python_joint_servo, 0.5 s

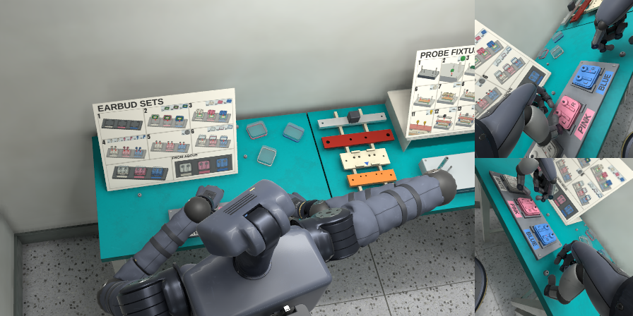R joints 38 84 -96 139 -6 -44 80, 295 -266 25, 0 0 -100, 95 30 0, 13, tips 18 27 106, 17 66 108, 7 43 74, -10 40 66, -22 39 60. L joints 24 13 -61 113 13 -77 26, 393 -73 41, 0 -1 -100, -74 67 -1, 7, tips 18 -31 106, 18 -62 108, 6 -43 74, -10 -40 66, -22 -39 59. Torso joints 733. Base. Camera -299 273 1659, 44 -26 -86, -39 -92 7
right.servo_j([0.657, 1.471, -1.683, 2.419, -0.109, -0.767, 1.398])
right.gripper.move(0.013)
right.move_thumb(0.018, 0.027, 0.106)
right.move_index(0.017, 0.066, 0.108)
right.move_middle(0.007, 0.043, 0.074)
right.move_ring(-0.010, 0.040, 0.066)
right.move_little(-0.022, 0.039, 0.060)
left.servo_j([0.418, 0.232, -1.061, 1.969, 0.231, -1.343, 0.449])
left.gripper.move(0.007)
left.move_thumb(0.018, -0.031, 0.106)
left.move_index(0.018, -0.062, 0.108)
left.move_middle(0.006, -0.043, 0.074)
left.move_ring(-0.010, -0.040, 0.066)
left.move_little(-0.022, -0.039, 0.059)
torso.move(0.733)
base.move(0.000, 0.000, 0.000)

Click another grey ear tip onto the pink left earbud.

right.move_middle(0.007, 0.043, 0.073)
right.move_little(-0.021, 0.039, 0.060)
left.servo_j([0.391, 0.262, -1.067, 2.000, 0.219, -1.342, 0.453])
left.move_thumb(0.018, -0.031, 0.107)
left.move_middle(0.006, -0.043, 0.075)
left.move_little(-0.021, -0.039, 0.059)
